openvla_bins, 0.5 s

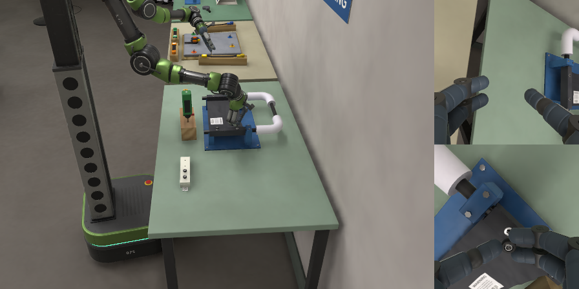R 91 -92 1769, 2 81 58, -60 48 -64, 7, tips 0 -13 129, 12 11 130, -12 11 131. L -28 -550 2255, 49 86 13, 5 12 -99, 41, tips 0 30 145, 12 -29 146, -12 -29 146. Base. Camera 1049, -1 -82 -57

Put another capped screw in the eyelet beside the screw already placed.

128 137 134 128 128 128 10 128 128 128 128 128 128 128 128 128 128 128 128 128 128 128 84 128 128 128 128 128 128 128 128 128 128 128 128
